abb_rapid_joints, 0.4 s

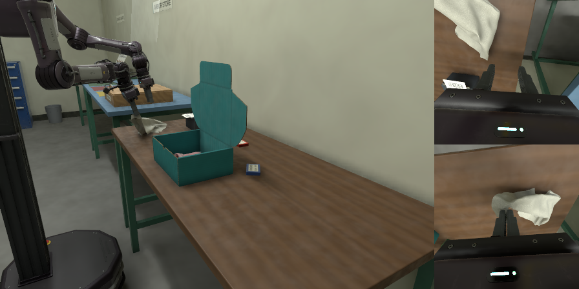R joints 3 5 -48 93 18 -77 32, 413 29 130, 27 6 -96, 0 100 7, 2. L joints 40 38 -51 72 -66 -33 98, 547 243 143, 18 -9 -98, 2 100 -8, 44. Torso joints 944. Base. Camera 91 -1359 446, 45 83 -33, 88 -48 0
T_ROB_R: MoveAbsJ [2.8,5.0,-48.4,92.6,18.0,-76.7,31.7], vmax, fine, tool0;
T_ROB_R: g_MoveTo 2.4;
T_ROB_L: MoveAbsJ [40.1,38.3,-51.1,71.6,-65.6,-33.0,98.3], vmax, fine, tool0;
T_ROB_L: g_MoveTo 43.8;
Set_torso [944.2];
Set_base [0.0,0.0,0.0];

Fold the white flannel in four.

T_ROB_R: MoveAbsJ [-1.1,7.7,-43.5,94.6,15.6,-76.2,29.3], vmax, fine, tool0;
T_ROB_R: g_MoveTo 0.0;
T_ROB_L: MoveAbsJ [41.1,36.7,-51.2,69.0,-65.4,-33.1,98.1], vmax, fine, tool0;
